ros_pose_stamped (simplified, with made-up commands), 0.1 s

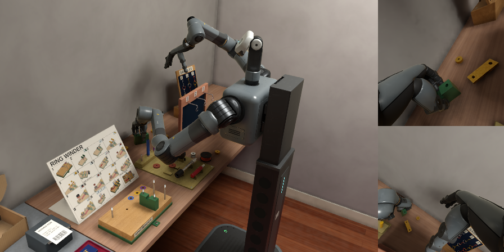R 501 -67 432, 0 0 -100, 100 0 0, 96, tips 17 -13 122, 29 106 123, 6 107 125, -18 107 121. L 631 69 40, -1 -1 -100, -84 54 0, 31, tips 17 -23 124, 26 -72 124, 6 -71 124, -15 -71 121. Base. Camera -526 1469 1069, 46 -76 -47, -84 -54 4
right_pose: {position: {x: 0.5008, y: -0.0672, z: 0.4317}, orientation: {x: -0.707, y: -0.707, z: 0.000, w: 0.000}}
right_gripper: {position: 0.0960}
right_thumb: {thumb_x: 0.0168, thumb_y: -0.0127, thumb_z: 0.1219}
right_index: {index_x: 0.0291, index_y: 0.1060, index_z: 0.1235}
right_middle: {middle_x: 0.0056, middle_y: 0.1070, middle_z: 0.1246}
right_ring: {ring_x: -0.0180, ring_y: 0.1068, ring_z: 0.1211}
left_pose: {position: {x: 0.6310, y: 0.0688, z: 0.0402}, orientation: {x: 0.481, y: -0.877, z: 0.001, w: 0.006}}
left_gripper: {position: 0.0313}
left_thumb: {thumb_x: 0.0168, thumb_y: -0.0234, thumb_z: 0.1238}
left_index: {index_x: 0.0258, index_y: -0.0716, index_z: 0.1244}
left_middle: {middle_x: 0.0056, middle_y: -0.0709, middle_z: 0.1244}
left_ring: {ring_x: -0.0147, ring_y: -0.0709, ring_z: 0.1212}
base: {forward: 0.0000, left: 0.0000, turn_left: 0.000}

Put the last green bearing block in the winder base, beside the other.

right_pose: {position: {x: 0.5009, y: -0.0671, z: 0.4317}, orientation: {x: -0.707, y: -0.707, z: 0.000, w: 0.000}}
left_pose: {position: {x: 0.6311, y: 0.0689, z: 0.0404}, orientation: {x: 0.481, y: -0.877, z: 0.001, w: 0.006}}
left_gripper: {position: 0.0232}
left_thumb: {thumb_x: 0.0168, thumb_y: -0.0284, thumb_z: 0.1238}
left_index: {index_x: 0.0258, index_y: -0.0676, index_z: 0.1244}
left_middle: {middle_x: 0.0056, middle_y: -0.0659, middle_z: 0.1244}
left_ring: {ring_x: -0.0147, ring_y: -0.0649, ring_z: 0.1212}
base: {forward: -0.0002, left: 0.0000, turn_left: 0.000}
